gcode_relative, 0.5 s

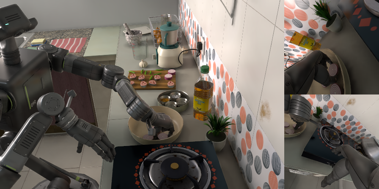R 434 -246 984, 0 0 -100, 100 0 0, 96, tips 15 -12 123, 21 106 124, 4 106 125, -13 107 122, -28 104 102. L 615 41 821, -10 19 -98, -87 -49 -1, 26, tips 14 -18 124, 15 -74 125, 7 -44 69, -10 -41 62, -21 -39 56. Base. Camera 763 -859 1631, -21 81 -54, 98 20 -7

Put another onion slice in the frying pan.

T2 G91 G1 X0.5 Y0.3 Z-1.3 A0.0 B0.0 C0.0 S26.8
T2 M100 (thumb) 0.0 5.2 0.4
T2 M100 (index) -0.4 -5.3 0.6
